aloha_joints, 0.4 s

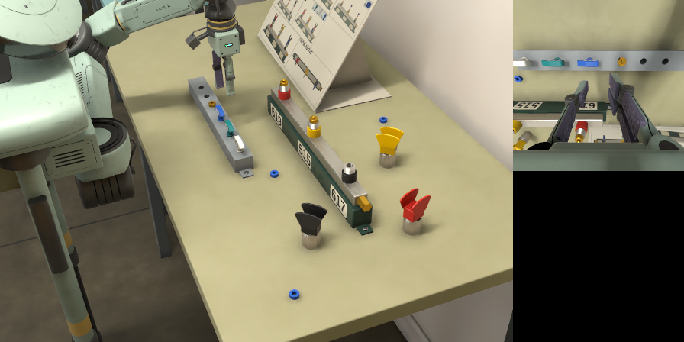R joints -89 110 59 108 -121 -110 -29, 564 190 119, 1 0 -100, 1 100 0, 35. Torso joints 615. Base. Camera 170 -1153 921, 25 75 -61, 93 -35 -5
[-1.558, 1.928, 1.033, 1.886, -2.108, -1.918, -0.511, 0.29, 0.615, 0.000, 0.000, 0.000]

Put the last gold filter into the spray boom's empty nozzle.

[-1.721, 1.909, 1.100, 1.943, -2.072, -1.850, -0.362, 0.29, 0.615, 0.000, 0.000, 0.000]
